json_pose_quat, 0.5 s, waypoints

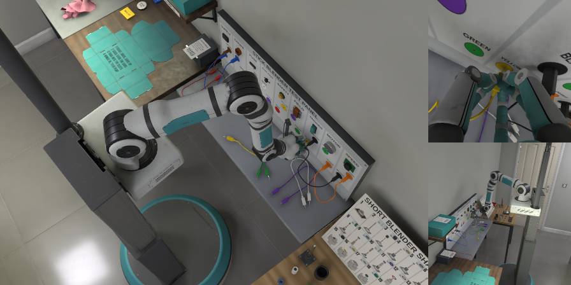R 617 -234 144, 73 -12 -67, -36 -90 -23, 6, tips 0 -10 142, 5 -2 139, 6 7 141, -3 13 142, -11 -9 143. Base. Camera -69 -649 1692, 25 38 -89, 75 -66 -7
{"arm": {"position": [0.617, -0.234, 0.144], "rotation": [0.031, -0.888, 0.219, -0.404], "gripper": 0.006, "thumb": [0.000, -0.010, 0.142], "index": [0.005, -0.002, 0.139], "middle": [0.006, 0.007, 0.141], "ring": [-0.003, 0.013, 0.142], "little": [-0.011, -0.009, 0.143]}, "base": [0.000, 0.000, 0.000]}

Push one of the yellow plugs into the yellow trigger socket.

{"arm": {"position": [0.634, -0.236, 0.144], "rotation": [0.031, -0.888, 0.218, -0.404], "gripper": 0.032, "thumb": [0.000, 0.016, 0.119], "index": [-0.026, 0.008, 0.106], "middle": [-0.017, -0.023, 0.103], "ring": [0.016, -0.023, 0.101], "little": [0.026, 0.011, 0.101]}}
